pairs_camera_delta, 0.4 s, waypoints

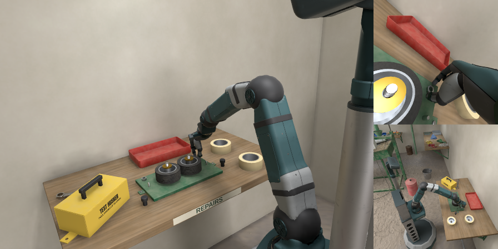R 47 140 1231, 7 94 34, -40 -28 87, 13, tips 16 27 124, 17 66 125, 6 44 64. Base. Camera 1434, -7 -94 -34

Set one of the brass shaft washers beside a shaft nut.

position x=-1 y=-17 z=-6 rotation rx=+0.1 ry=+0.0 rz=+0.0 grip=+3 thumb thumb_x=-1 thumb_y=-2 thumb_z=+0 index index_x=+0 index_y=+3 index_z=+0 middle middle_x=+0 middle_y=-1 middle_z=+9
